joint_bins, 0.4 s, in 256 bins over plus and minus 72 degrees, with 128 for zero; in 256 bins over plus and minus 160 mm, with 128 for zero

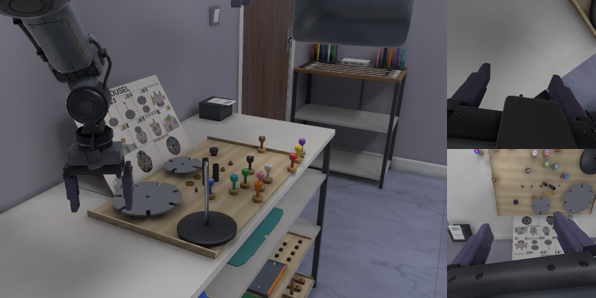R joints 3 128 4 128 -69 34 133, 338 -415 1347, 1 0 -100, -1 100 0, 94. L joints 85 37 -118 102 -60 -10 87, 426 207 1000, 0 0 -100, -92 -40 0, 94. Torso joints 630. Base. Camera -46 820 1420, 31 -87 -38, -94 -34 0

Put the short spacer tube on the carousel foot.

133 124 121 127 130 125 112 255 128 128 128 128 128 128 128 255 128 128 128 128
